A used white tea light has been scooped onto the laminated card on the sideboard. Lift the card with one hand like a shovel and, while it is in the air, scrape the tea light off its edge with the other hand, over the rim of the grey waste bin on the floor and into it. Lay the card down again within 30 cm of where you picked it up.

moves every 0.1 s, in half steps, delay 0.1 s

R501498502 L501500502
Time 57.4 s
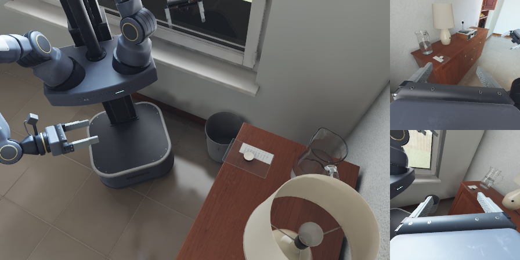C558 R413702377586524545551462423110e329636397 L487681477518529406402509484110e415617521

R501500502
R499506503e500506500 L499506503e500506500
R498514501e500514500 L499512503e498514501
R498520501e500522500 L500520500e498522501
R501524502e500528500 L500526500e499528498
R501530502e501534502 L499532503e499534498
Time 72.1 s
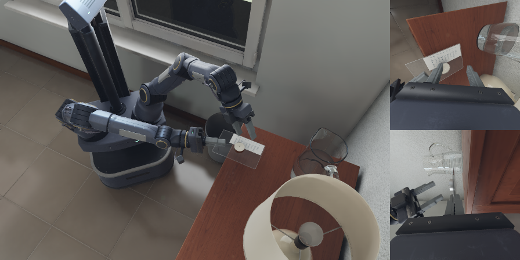C558 R521746389599493484506600497000e388735414 L539729387539584461559445441058e484723466

hold
hold
hold
R497498499
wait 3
R492496507 L495498504499500498460
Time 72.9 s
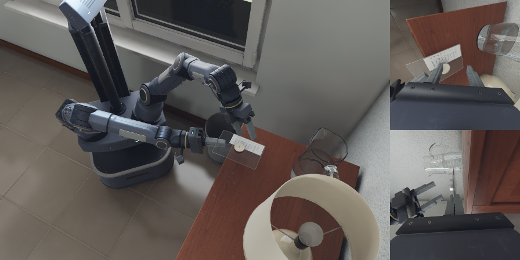C558 R521746389598493484506600497000e387735414 L539729387539584461559445441058e484723466

R483496512 L492498507501502497460
R471492522500498500500 L484498514504504494460
R460492532500496500500 L477500520508504491500
R444488546500494500500 L471500528509506489500
R435490559500492500500 L467504534513508487460
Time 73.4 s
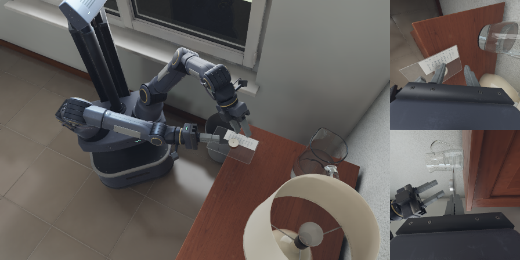C558 R513744395599493486506600497000e380728417 L535730390543583464554444437031e482720474

R428494574500490500500 L460510545518510484469
R427500585500488500500 L461518553522512482500
R433512596500486500500 L464530562525514481500
R447526602500484500500 L469544567527514481500
R467546599500484500500 L478560568530514482500
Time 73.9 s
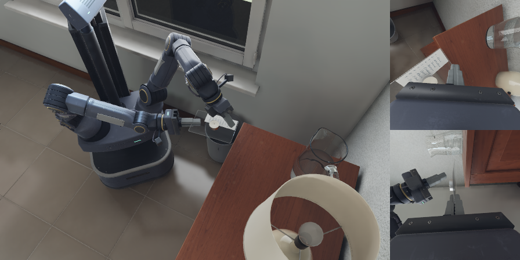C558 R496746417600493497507600498000e366718424 L526736404553581475537451421000e473714490

R486562597500484500500 L487572570531514486500
R503576585500484500500e545512508 L496580564528514489500
R514584580498484501500 L502588563527512491500
R521590569500486500500 L504592558525512494500
R526592561500488500500 L507592553524510496500
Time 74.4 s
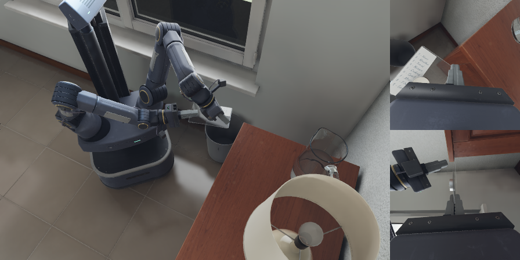C558 R496764437599494509506600498000e374720426 L525756419559580487524468408000e465711500

R529596556500488500500 L508594550521510499500
R530598551499488498500 L507596548519510500500
R528602548499488498500 L507598546517508501500
R527598544500488500500e577568502 L508596544515508501500
R527604544500488500500 L508600544515508501500
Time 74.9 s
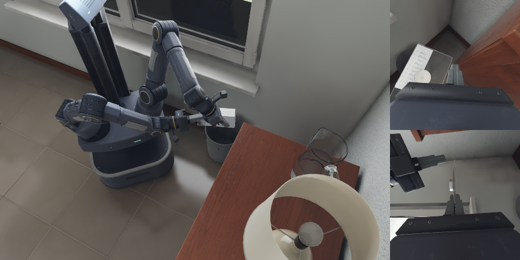C558 R504790451598493520507600499000e394734424 L528781432559581496515485402000e462711502

R526602540500490500500 L506598542516508503500
R523604537500490500500 L504600539514508504500
R521604537500490500500e556586511 L504600539514508504500
R520604535500490500500e552588517 L504600539512508504500
R518604536500490500500e545592517 L502600539512508504500
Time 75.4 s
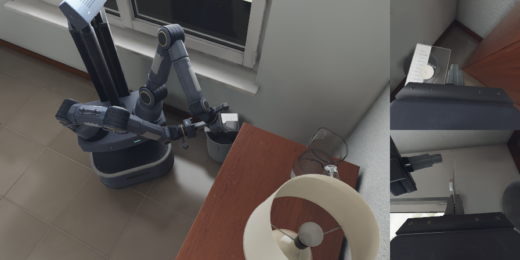C558 R511818461595493529507600500000e412755425 L530809442557582503508498400000e468712497

R514606531500490500500e539596515 L502602537512506504500
R513608532498490501500e533598517 L500602538510506505500
R511596528500492500500e526590521 L499592534508506506500
R509588527500492500500e520586521 L497584530508506506500
R505570522500494500500e513568521 L497568524508506504500
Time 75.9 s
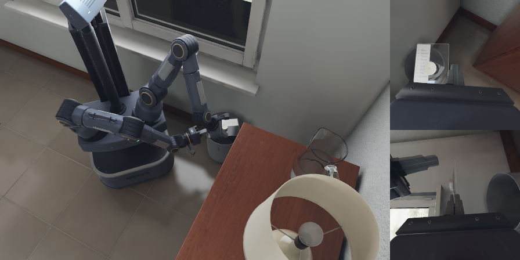C558 R515845469593493537507600501000e422780430 L530835452553585508502508400000e482718487

R501556516500496500500 L498554520505506503500
R500536513500496500500 L498536513e531524492
R500522506 L498522507503502501500
R501508502 L499508504
hold
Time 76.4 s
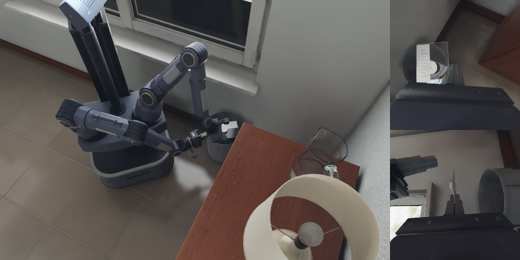C558 R515857472591493541507600501000e424794434 L530846456551586509498512401000e492725483

hold
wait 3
R500496500 L500496500
hold
R500498500 L499498498
hold
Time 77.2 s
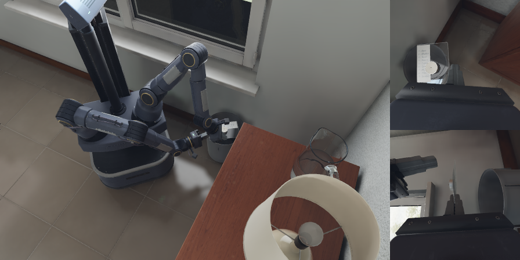C558 R516856472591493541507600501000e424794433 L530846455551585509498512401000e492725483

hold
hold
L500506506
L501516515
L501526529
L500532540
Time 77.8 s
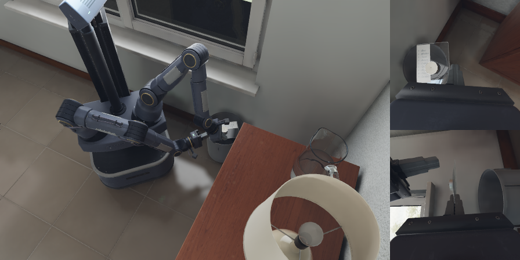C558 R516856472591493541507600501000e424794433 L531849457551585509498512401000e494727482

L500524546
L499514549
L500502546
L499500549
L501498548
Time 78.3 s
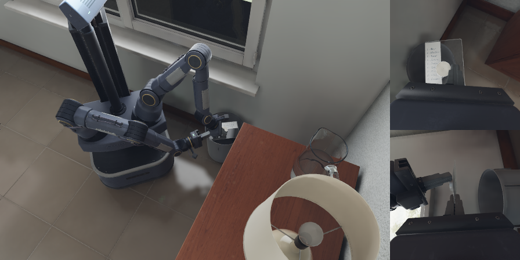C558 R516856472591493541507600501000e424794433 L531853469551585509498512401000e495728487

L499498549
L499496549
L500498544
L500498538
L499498530
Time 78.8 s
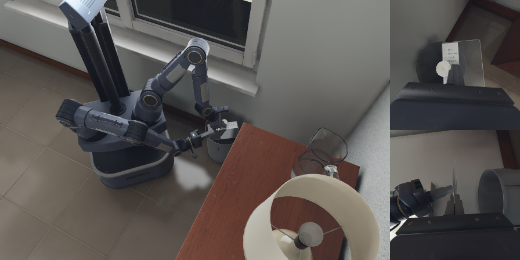C558 R516856472591493541507600501000e424794433 L531853481551585509498512401000e494727492

L499498517
hold
hold
hold
hold
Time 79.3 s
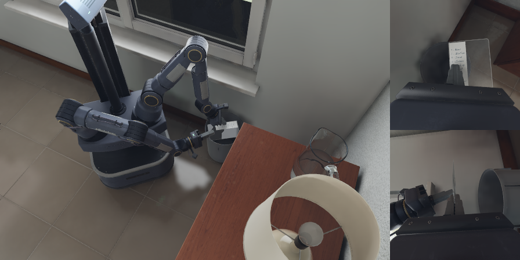C558 R516856472591493541507600501000e424794433 L531853484551586509498512401000e493727493

hold
R499490498 L498490494500498500540
R499482496 L498478488497498499540
R498468492500504500500 L500458475497498497540
R494456489 L500440462497498497540
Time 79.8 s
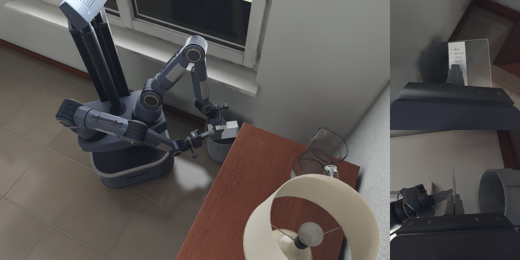C558 R516855472591493541507600501000e423792433 L531852483551585509499511401000e492725493

R494438483500506500500e491440486 L500422449494496496540
R493428479499506498500e490434489 L500410443492494496540
R491420480499506498500e485428486 L498404437492494496500
R489418478500508500500e480426483 L495404434492494496500
R488414477500508500500e474422485 L495406434492494494500
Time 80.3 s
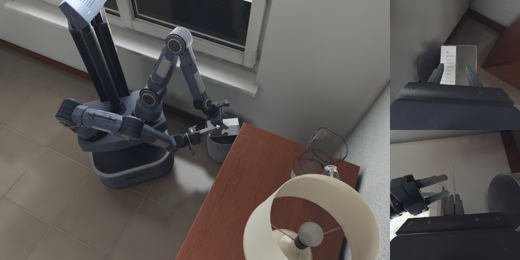C558 R514837467593493535507600501000e420773428 L531829468554584507503506400058e470713496

R487412475500508500500e470422487 L495406432491494497500
R484410471500508500500e466424486 L492408431489494497500
R482406472500508500500e460420488 L492406431488494496500
R479402469499508498500e455420492 L492406431488494496500
R477404470499510498500 L493408433489492497500
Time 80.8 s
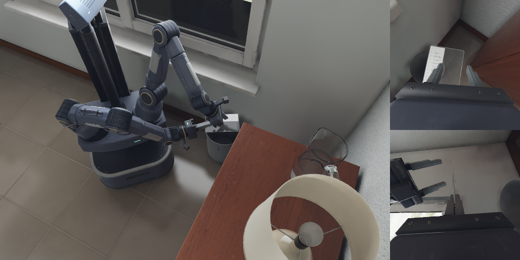C558 R510816460596494529507600500000e412756425 L530807451557582503508497400058e462711501

R476400466500510500500 L490404432487492498500
R474398464500510500500 L491402434486492496500
R473400463500510500500e433426501 L490404438484492497500
R470398459500510500500e429428507 L489402441482492497500
R469398456500510500500e424434506 L488400445483492499500
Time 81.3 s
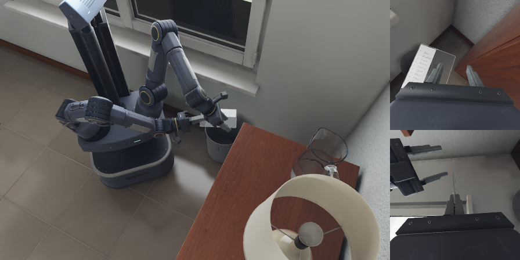C558 R504791451598494520506600499000e397736424 L528782434559581497515485402058e461711503

R469396449499512498500e420440505 L488398445481492500500
R470398447499512498500e420448507 L489400447479490501500
R471400442500512500500 L489402449478490503500
R474408435500514500500 L491406446477488506500
R481412428499514498500 L496408442475488506500
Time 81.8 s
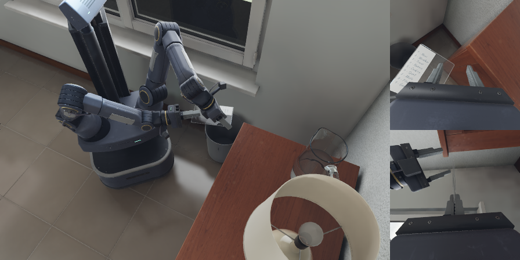C558 R496762436599494509506600499000e372719426 L525754418558580487525467409058e466712499

R495420420500514500500 L500416437472488509500
R508428409500516500500 L507422432471486514500
R526448405500516500500 L516436434472484518500
R542464404499514498500 L525448435472486518500
R560482407499514498500 L533462441472486518500
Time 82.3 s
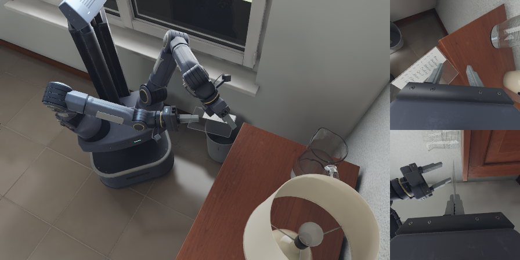C558 R498745413600494495506600498000e369720422 L527735401550582474541450423058e476716484

R571494409500514500500 L536472444475486519500
R578504417500512500500 L541484451478488518500
R577510428500510500500 L539494458482490516500
R563522448501506502500 L534516468489492510500
R544530469503504503500 L526534477492496507500
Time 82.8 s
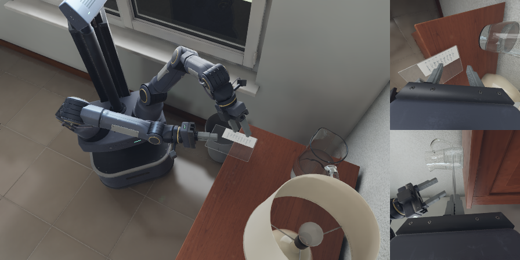C558 R516745393599494486506600497000e383731415 L536730389541584463556445438058e483721471

R524530484504502505500 L517542488
R511526496502502506500 L509538495
R503520497502502506500 L503532497
R503514501501500504500 L501524497
L502512499
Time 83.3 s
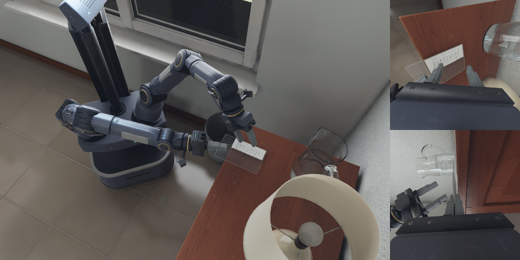C558 R523752388599499483501600499000e389738413 L541740385539584461559445441058e486723472

hold
hold
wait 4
R497498503 L496496501
hold
hold
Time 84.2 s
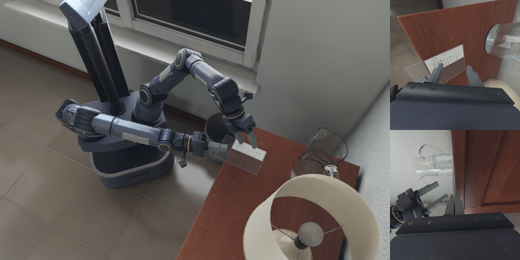C558 R523753388599500484500600500000e390738412 L541742385539583461559445441058e486723472

hold
R498498501500500500540 L498506501
R498498501500500500540 L498516501
R498498501500500500540 L499524503
R498498501500500500540 L499528503
R498498501500500500535 L500526500
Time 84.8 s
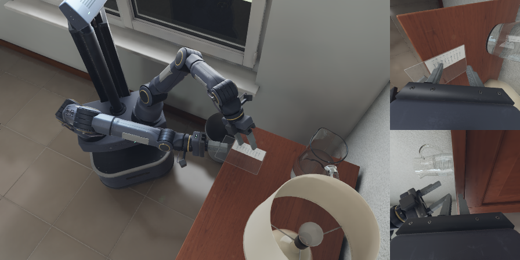C558 R523753388599500484500600500031e390738412 L541746385539583461559445441058e486722475

L507522496
L518512490
L532508483
L545508477
L547510476
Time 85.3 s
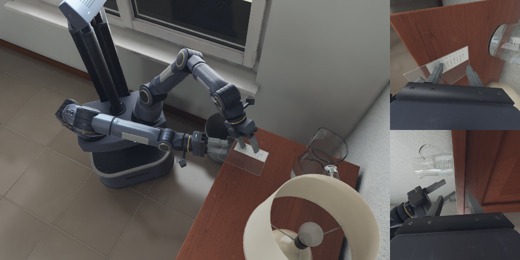C558 R523753388599500484500600500058e390738412 L545748383539583461559445441057e488724472

L538510481
L527510485
hold
L507508496
hold
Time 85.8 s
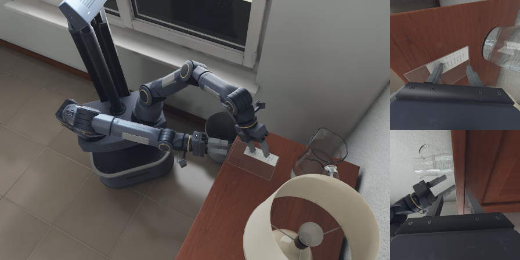C558 R523753388599500484500600500058e390738412 L552748379538584461559445441057e491730463

hold
R491498503 L503498497
R480498504 L501486497
R463498508 L489464504
R446496509 L471442516
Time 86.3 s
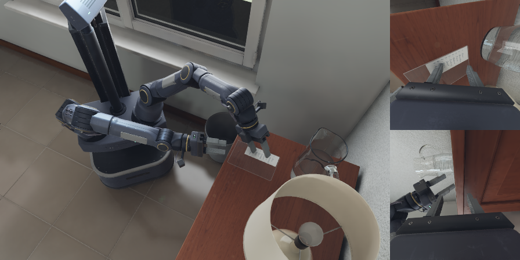C558 R521753388599500484500600500058e388737413 L553747379538584461559446441058e491731461

R430496512 L449430525
R422498513 L437430531
R427500514 L435440532
R441500511 L446452528
R456498508 L460464519
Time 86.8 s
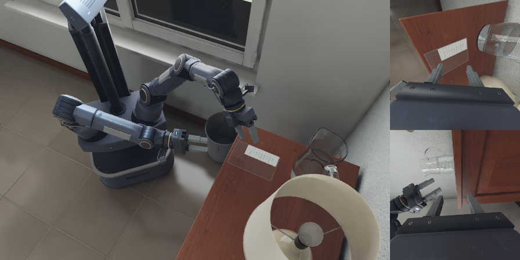C558 R503753391599500483500600500058e375726416 L540731386539583461559445441058e485724466

R474498504 L475478513
R486498502
L494496502
hold
hold
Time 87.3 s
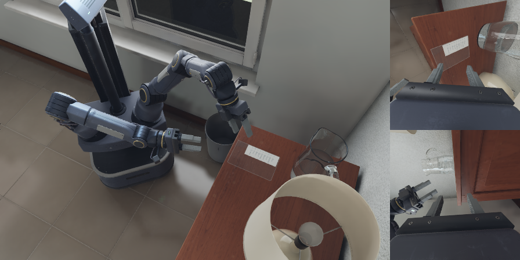C558 R498753392599500484500600500058e369723417 L535727388539583461559445441058e483722468

hold
hold
hold
hold
hold
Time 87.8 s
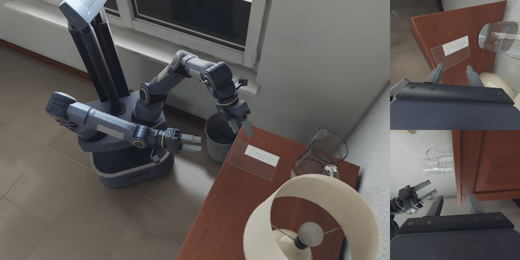C558 R498753392599500484500600500058e369723417 L535727388539583461559445441058e483722468

hold
hold
hold
hold
hold
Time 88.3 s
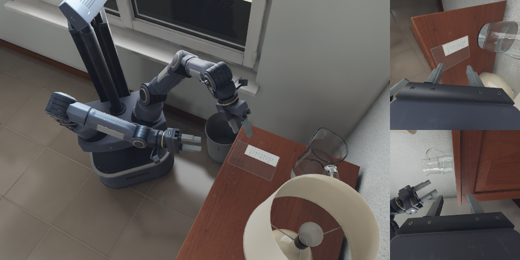C558 R498753392599500484500600500058e369723417 L535727388539583461559445441058e483722468

done
